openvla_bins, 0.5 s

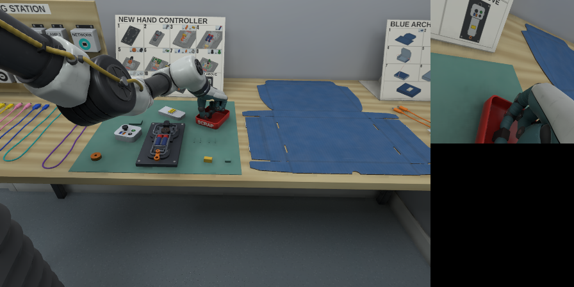R -17 -92 869, 0 79 61, 65 -46 60, 3, tips 17 34 106, 18 58 108, 7 45 62, -10 43 56, -22 42 51. Base. Camera 458, 1 -80 -60

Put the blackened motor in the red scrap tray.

128 128 128 128 128 128 28 128 124 128 127 135 129 128 127 131 128 128 130 128 128 128 128 128 128
